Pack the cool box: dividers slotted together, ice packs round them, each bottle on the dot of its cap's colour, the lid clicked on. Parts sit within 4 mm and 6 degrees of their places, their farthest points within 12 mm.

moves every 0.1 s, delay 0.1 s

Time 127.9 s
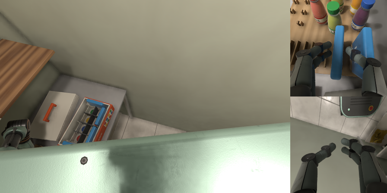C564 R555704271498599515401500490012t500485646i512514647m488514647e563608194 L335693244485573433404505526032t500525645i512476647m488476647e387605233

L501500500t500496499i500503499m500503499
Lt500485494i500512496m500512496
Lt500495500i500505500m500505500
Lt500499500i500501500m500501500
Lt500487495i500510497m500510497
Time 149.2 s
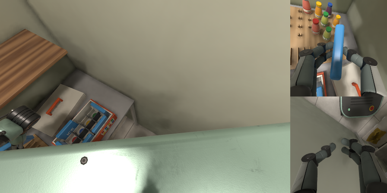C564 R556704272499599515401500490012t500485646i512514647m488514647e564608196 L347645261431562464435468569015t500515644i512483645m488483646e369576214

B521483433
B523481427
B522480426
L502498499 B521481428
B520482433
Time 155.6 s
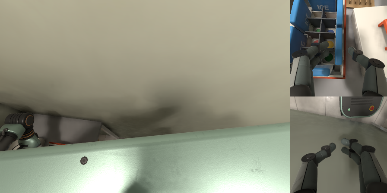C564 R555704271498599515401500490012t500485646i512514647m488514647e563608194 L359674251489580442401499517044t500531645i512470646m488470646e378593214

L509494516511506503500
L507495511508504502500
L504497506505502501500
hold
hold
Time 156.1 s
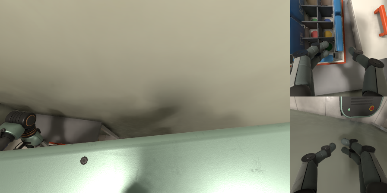C564 R555704271498599515401500490012t500485646i512514647m488514647e563608194 L361673256483586453403493523045t500532646i512470647m488470646e375589212

hold
hold
B499500501
B496502506
B489506516
B481510529
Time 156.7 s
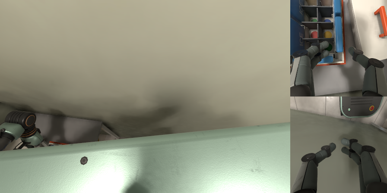C564 R554705271498599514401500490012t500485646i512514647m488514647e562608193 L361673256482586452403493523045t500532646i512470647m488470646e375589211

B473514542
B465517553
B459519561
B454521569
B451522575
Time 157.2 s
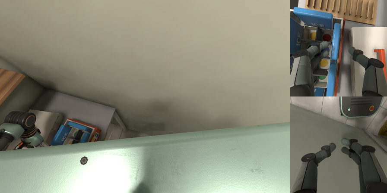C564 R555704271498599515401500490012t500485646i512514647m488514647e563607193 L361673256483586453403493523045t500532646i512470647m488470646e376588211

B449523579
B446524584
B447524581
B447523580
B451522575
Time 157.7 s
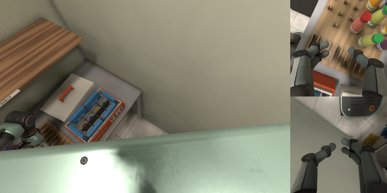C564 R555704272499599515401500490012t500485646i512514647m488514647e564608194 L361673256483587453403493523045t500532646i512470647m488470646e376589212

B454521570
B459519563
B465516554
B473513542
B481510530
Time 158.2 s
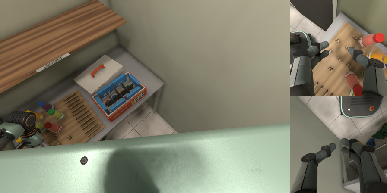C564 R555704272498599515401500490012t500485646i512514647m488514647e564608195 L361673257483587453403493523045t500532646i512470647m488470646e376589213

B489506517
hold
hold
hold
hold
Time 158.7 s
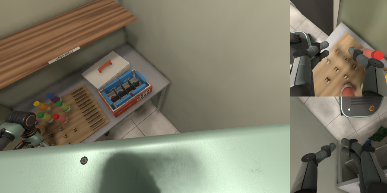C564 R555704271498599515401500490012t500485646i512514647m488514647e563608194 L361673256483586453403493523045t500532646i512470647m488470646e375589211

hold
hold
hold
hold
hold
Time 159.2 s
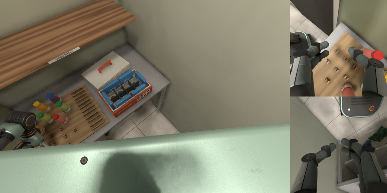C564 R555704272498599515401500490012t500485646i512514647m488514647e563608194 L361673256483586453403493523045t500532646i512470647m488470646e376589212

L493500504503499499500
L484501508506499497500
L473502511508498495500
L466504514511497494500
L460505518513497494500
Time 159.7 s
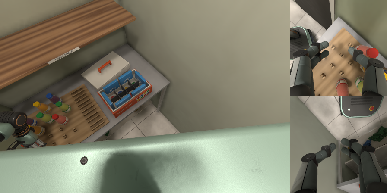C564 R555704271498599515401500490012t500485646i512514647m488514647e563608194 L351674261489592462402497519045t500532646i512470647m488470646e371582215

L457506519515497494500
L457506518515497494500
L459506513516497494500
L466507506515497495500
L474507499514498496500
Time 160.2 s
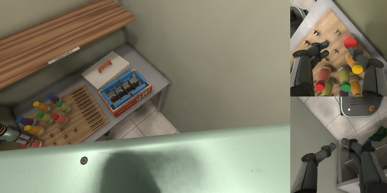C564 R555704271498599515401500490012t500485646i512514647m488514647e563608194 L330678268502599487401504514045t500532646i512470647m488470646e369580220

L485505495511499497500
L490502493508499499500
L496499495504499500500
hold
hold
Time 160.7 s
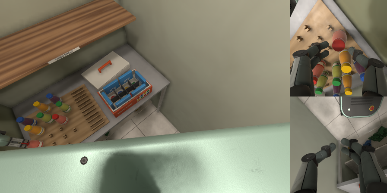C564 R555704271498599515401500490012t500485646i512514647m488514647e563608194 L325680267505600499401505512045t500532646i512470647m488470646e368578219

hold
hold
L501499499
L501504499t500499500i500501500m500501501
L501511499
L501516500
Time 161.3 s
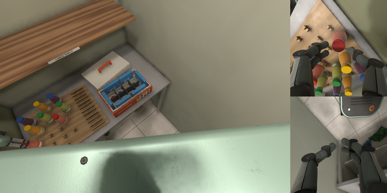C564 R555704271498599515401500490012t500485646i512514647m488514647e563608194 L325682267505600499401505512044t500531646i512470647m488470647e369581219

L501515500m500501500
L501511500
L501505500
hold
hold
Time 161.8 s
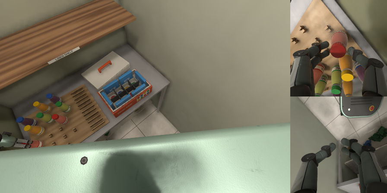C564 R555704271498599515401500490012t500485646i512514647m488514647e563608194 L325687267505600499401505512043t500531646i512470647m488471647e372587222

L501499499t500495500i500505500m500505500
Lt500491500i500508500m500508500
Lt500490497i500507498m500507498
L501499500t500497500i500503500m500503500
Li500505500
L501499500501500500500t500490497i500507498m500508498
Lt500476490i500517494m500518494
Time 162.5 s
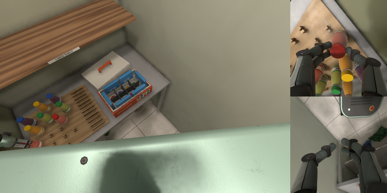C564 R555704271498599515401500490012t500485646i512514647m488514647e563608194 L325687267505600499401505512030t500525646i512478647m488477647e372587222

L501498500t500466482i500524489m500526489
L502492501i500524490
L504485503499500500500i500525489m500526489
L511480510t500469484
L520479518498500499500
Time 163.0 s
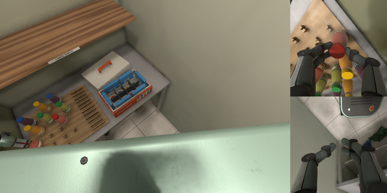C564 R555704271498599515401500490012t500485646i512514647m488514647e563608194 L326684268505600499401505512025t500521644i512479646m488478646e370582220

L531481526497501498500
L540484530497501498500
L546490530497501498500
L549494528497501499500
L551497526498501499500
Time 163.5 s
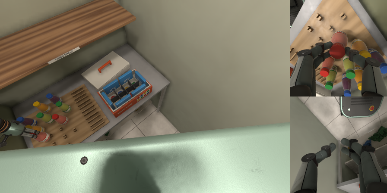C564 R555704271498599515401500490012t500485646i512514647m488514647e563608194 L344677281507600494401508513025t500521644i512479646m488478646e371585220

L551499524499501499500
L553500523499501498500
L552499523
L550496526
L547494530501500500500
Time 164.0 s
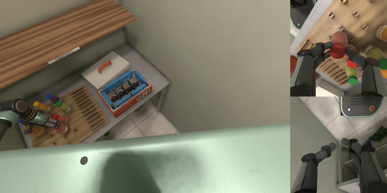C564 R555704271498599515401500490012t500485646i512514647m488514647e563608194 L370677294509599492402510515025t500521644i512479646m488478646e382600224

L541489535502500500500
L537485539503500501500
L534480542504499501500
L532478540504499501500
L531475539504499501500
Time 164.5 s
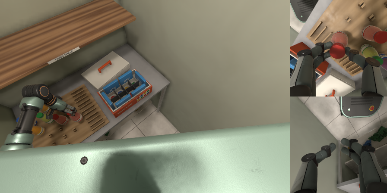C564 R555704271498599515401500490012t500485646i512514647m488514647e563608194 L389671313508600496401508514025t500521644i512479646m488478646e396612238

L532474539504499501500
L532472537504498501500
L534472536
L536473535503499500500
L539477534503499500500
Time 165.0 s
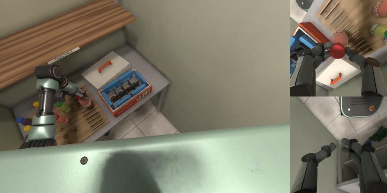C564 R555704271498599515401500490012t500485646i512514647m488514647e563608194 L406658333506600502401506513025t500521644i512479646m488478646e412616256

L542483531
L545489529501499500500
L547496525499499501500
L545501520497499501500
L538502515496499501500
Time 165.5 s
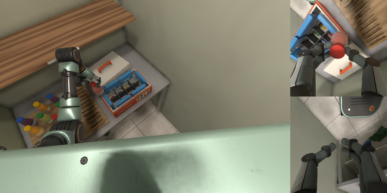C564 R555704271498599515401500490012t500485646i512514647m488514647e562608193 L427653348506600503401505511025t500521644i512479646m488478646e434614271

L528501510
L514500504499500500500
hold
hold
hold
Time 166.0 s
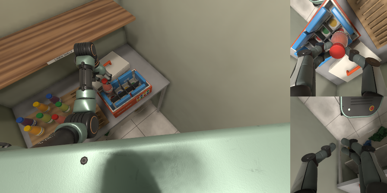C564 R555704271498599515401500490012t500485646i512514647m488514647e562607193 L437654352505600499401505510025t500521644i512479646m488478646e440612274

L500499499
hold
L501504499
L500513500500500498500
L499527499
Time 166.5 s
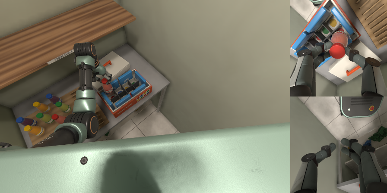C564 R555704271498599515401500490012t500485646i512514647m488514647e562608193 L437655352505600500401505510025t500521644i512479646m488478646e440612274

L499539499501499499500
L500548499
L500550499
L500544499
L500533499
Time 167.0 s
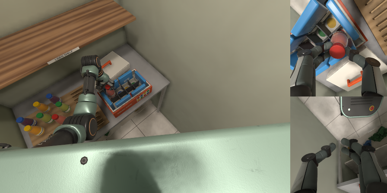C564 R555704271498599515401500490012t500485646i512514647m488514647e562608193 L437678352507600500401507509025t500521644i512479646m488478646e439613273

L500520499
L500510499
L500505499
hold
hold
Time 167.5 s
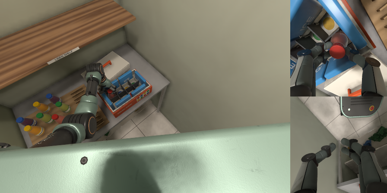C564 R555704271498599515401500490012t500485646i512514647m488514647e562608193 L437687352507600500401507509025t500521644i512479646m488478646e439612274

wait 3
L500499498
hold
L500499498
hold
hold
Lt500484494i500514495m500514495
L500498499t500500501i500501500m500501500
Lt500501500i500499500m500499500
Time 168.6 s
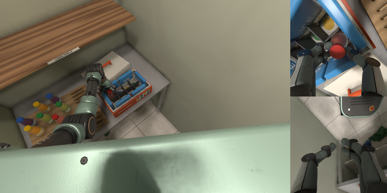C564 R555704271498599515401500490012t500485646i512514647m488514647e562608193 L437687352507600500401507509027t500522645i512479646m488478646e438613274

L500497499t500502500i500497500m500497500
L500491499t500503499i500497500m500496500
L499483499t500506500i500493500m500494500
L497477496t500507500i500492500m500494500
L492474493500499499500t500505501i500494500m500496500
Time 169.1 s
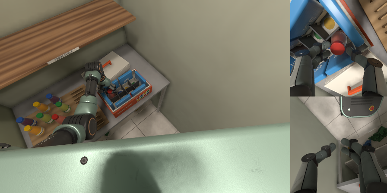C564 R555704271498599515401500490012t500485646i512514647m488514647e562608193 L436681352507600500401507509040t500528645i512472646m488471646e438613272

L481474485500496499500t500503501i500498500
L468476477501493498500
L458482469501491498500t500501500
L453488466501491497500
L452493466501491497500
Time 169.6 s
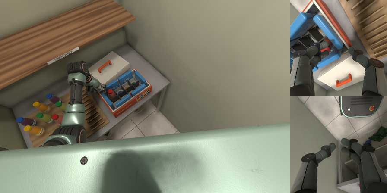C564 R555704271498599515401500490012t500485646i512514647m488514647e562608194 L420670340510599503401510498045t500532645i512469646m488469646e425618260

L451495466501490498500
L451496466501489498500
L450497465501490498500
L449500466501490498500
L449502467500490497500
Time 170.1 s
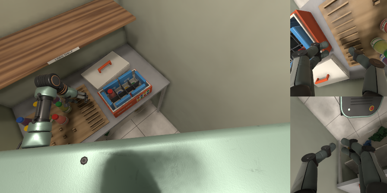C564 R555704271498599515401500490012t500485646i512514647m488514647e563608194 L395669323512599507403514480045t500532645i512469646m488469646e398613240

L450507470500490497500
L449512473500490497500
L453520479499491497500
L459524485499493497500
L468525491499495497500
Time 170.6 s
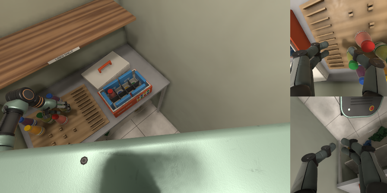C564 R555704271498599515401500490012t500485646i512514647m488514647e563608194 L370677311517598508408519465045t500532645i512469646m488469646e383602233

L478520495499496498500
L490511498
L498506498
Lt500507502
Lt500509503
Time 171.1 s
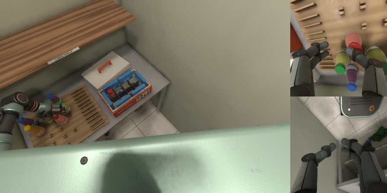C564 R554705272498599515401500490012t500485646i512514647m488514647e562608194 L363682310518598508410520461039t500526643i512469646m488469646e383602236

L500503498t500510503
L499495494500500500500t500511503
L497486489500500501500t500512503
L492483483501500502500
L488487480502500502500t500499500
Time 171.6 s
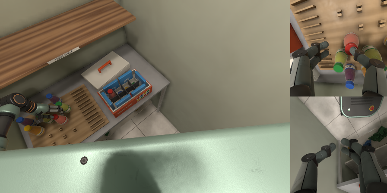C564 R555704271498599515401500490012t500485646i512514647m488514647e563608193 L362678306517598509410519461050t500537647i512469646m488469646e379597229

L485501484t500495499
L485513494500500499500
L488519507499500498500
L493516515498501498500
L499509512
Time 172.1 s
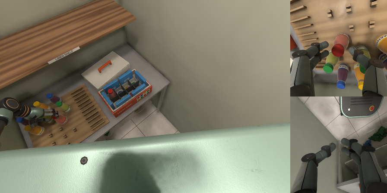C564 R555704271498599515401500490012t500485646i512514647m488514647e563608194 L355683305518598508410520461046t500532646i512469646m488469646e381599235

L501502505
L501499499500500500500
hold
hold
hold
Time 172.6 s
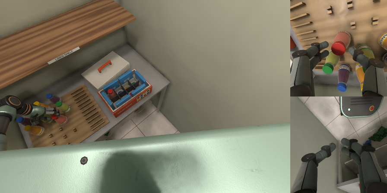C564 R555704271498599515401500490012t500485646i512514647m488514647e563608194 L355684307519598508410521462046t500532646i512469646m488469646e382600237

hold
hold
L502499500
L502499500
hold
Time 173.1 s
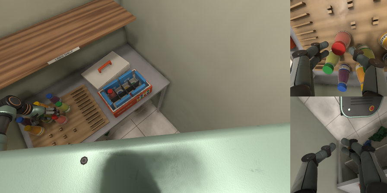C564 R555704271498599515401500490012t500485646i512514647m488514647e563608194 L355684307519598508410520462046t500532646i512469646m488469646e382600237

hold
L501502500t500499500
L501505500t500494499i500503500m500504500
L501506499t500499500i500501500m500501500
L500505499t500494498i500505499m500505499
L500503499t500501500i500500501m500499500
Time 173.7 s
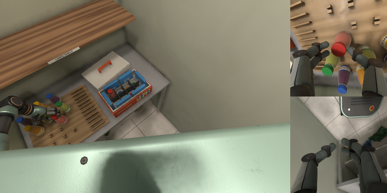C564 R555704271498599515401500490012t500485646i512514647m488514647e563608194 L355686306519598508410521462041t500529645i512471646m488471646e383601238

Li500499500m500499500
hold
Li500499500
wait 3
L501498499
hold
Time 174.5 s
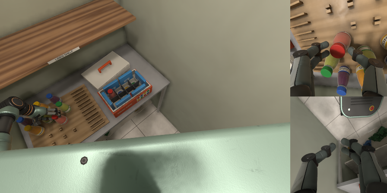C564 R555704271498599515401500490012t500485646i512514647m488514647e563608194 L355687306519598508410520462042t500530645i512470647m488471646e383601239

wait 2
L501499500t500492500i500509500m500508500
L501500500t500497500i500503500m500502500
Lt500486496i500511497m500511497
Lt500496500i500505500m500504500
Lt500501501m500500501
